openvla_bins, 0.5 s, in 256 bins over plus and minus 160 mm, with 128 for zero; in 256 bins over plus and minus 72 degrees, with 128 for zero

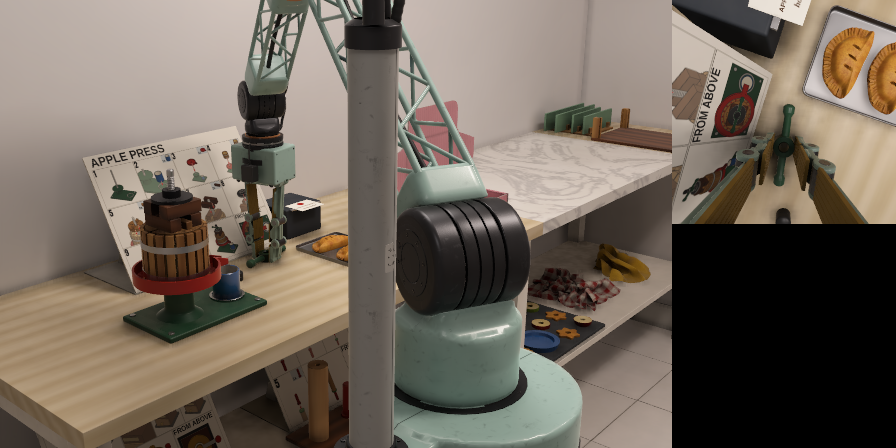R -156 56 1940, 1 95 31, 85 16 -50, 33. Base. Camera 683, -1 -95 -31

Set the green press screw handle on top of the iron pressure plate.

126 111 118 128 128 128 0 128 128 128
